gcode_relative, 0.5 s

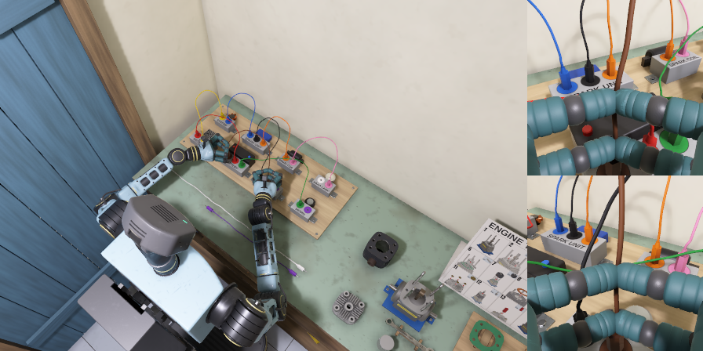R 588 93 114, 84 49 -21, 50 -86 0, 0, tips 19 -4 109, 19 7 109, -19 5 110, -19 -5 110. L 591 288 112, 84 -49 -21, -50 -86 0, 0, tips 19 5 108, 19 -5 108, -19 -5 108, -19 5 108. Base. Camera -46 -428 1408, 40 34 -85, 61 -79 -3

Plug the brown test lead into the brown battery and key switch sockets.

T1 G91 G1 X1.5 Y1.0 Z-7.7
T2 G91 G1 X1.5 Y0.1 Z-7.1 A0.0 B0.0 C0.0 S0.5
